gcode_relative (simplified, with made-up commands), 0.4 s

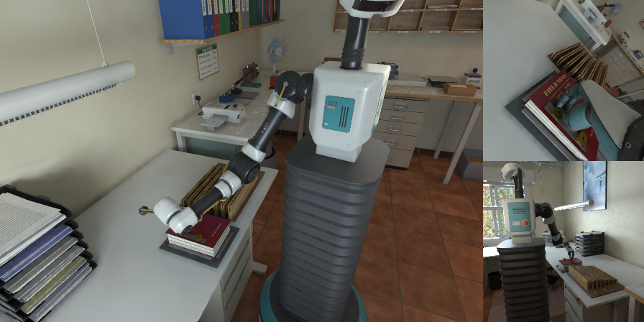R 371 -460 93, -1 1 -100, -91 -42 1, 0, tips 5 46 119, 24 57 125, 6 55 124, -10 43 56, -22 42 51. Base. Camera 882 180 864, -71 -48 -51, -54 84 -4

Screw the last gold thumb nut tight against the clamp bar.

G91 G1 X0.1 Y-0.5 Z-0.4 A-0.2 B0.2 C1.5 S17.2
M100 (thumb) -5.1 -34.2 10.3
M100 (index) 3.1 24.6 5.5
M100 (middle) 1.1 24.6 6.5
M100 (ring) 0.2 -2.3 6.6
M100 (little) 0.6 -1.8 6.7
